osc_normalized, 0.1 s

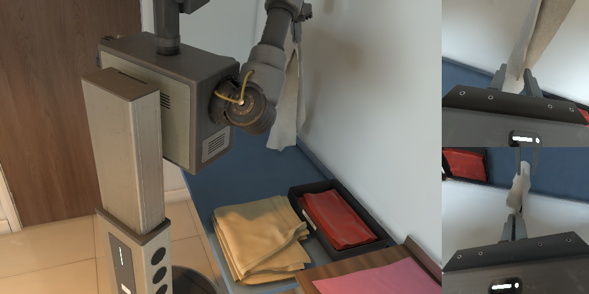R 590 -97 527, 15 -17 -97, 21 97 -14, 4. L 553 -60 334, 88 -37 -30, -39 -92 0, 37. Base. Camera -611 -678 924, 67 49 -56, 62 -78 5

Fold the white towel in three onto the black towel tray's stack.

[0.000, 0.000, 0.000, 0.000, 0.000, 0.000, 0.89, 0.011, -0.004, -0.002, 0.000, 0.000, 0.000, 0.33, 0.000, 0.000, 0.000]
